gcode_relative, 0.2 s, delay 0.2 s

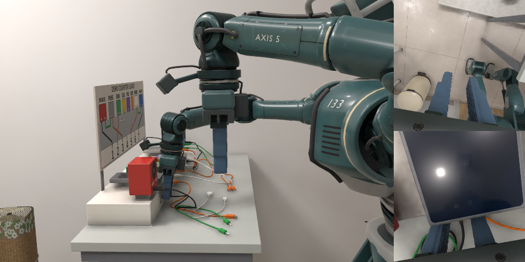R 544 -179 39, 13 0 -99, 0 -100 0, 27. L 364 330 242, 0 0 -100, 0 -100 0, 22. Base. Camera 336 993 392, 10 -99 -14, -100 -9 -3

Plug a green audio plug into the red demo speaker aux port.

T1 G91 G1 X-2.2 Y-0.3 Z12.0 A0.0 B0.0 C0.5 S26.9
